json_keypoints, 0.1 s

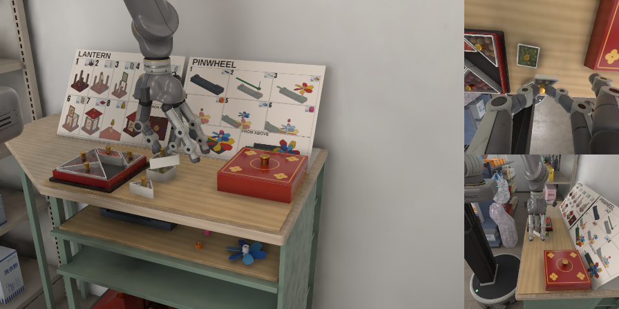R 407 -241 122, -1 0 -100, -14 -99 0, 9, tips 0 -16 176, 30 97 175, 0 16 178, -30 100 175. Camera -474 -620 480, 90 21 -37, 23 -97 0
{"arm": {"points": [408.2, -240.9, 241.7, 409.4, -226.4, 121.7, 405.5, -254.7, 121.6], "thumb": [0.0, -16.3, 175.9], "index": [30.3, 97.2, 175.3], "middle": [0.0, 15.6, 178.1], "ring": [-30.3, 99.6, 174.8]}}

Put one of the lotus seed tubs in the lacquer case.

{"arm": {"points": [410.1, -187.8, 242.0, 405.9, -175.9, 122.2, 409.9, -195.5, 121.8], "thumb": [0.0, -8.5, 173.1], "index": [30.3, 94.6, 176.1], "middle": [0.0, 4.5, 173.4], "ring": [-30.3, 99.1, 175.0]}}
